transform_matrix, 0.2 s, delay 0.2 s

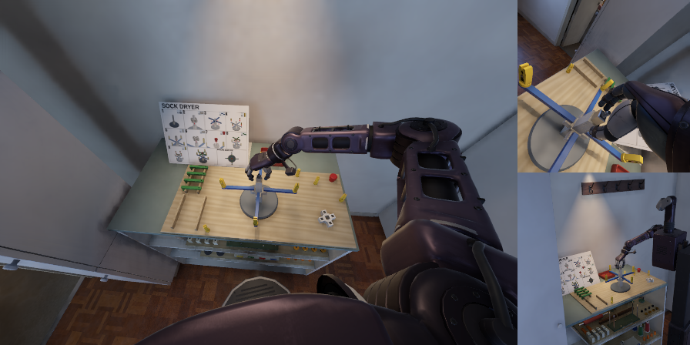R 472 -87 201, 1 1 -100, 26 97 2, 36, tips 13 15 105, 20 63 105, 6 63 106, -8 34 56, -18 33 50. Base. Camera 124 -17 708, 59 -12 -80, -20 -98 0
matrix: -0.966 0.258 0.011 0.472 0.258 0.966 0.013 -0.087 -0.007 0.015 -1.000 0.201; gripper: 0.036; thumb: 0.013 0.015 0.105; index: 0.020 0.063 0.105; middle: 0.006 0.063 0.106; ring: -0.008 0.034 0.056; little: -0.018 0.033 0.050
base: 0.000 0.000 0.000

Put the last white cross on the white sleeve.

matrix: -0.977 0.215 0.011 0.456 0.215 0.976 0.015 -0.116 -0.007 0.017 -1.000 0.258; index: 0.020 0.064 0.106; ring: -0.008 0.034 0.055; little: -0.017 0.033 0.050
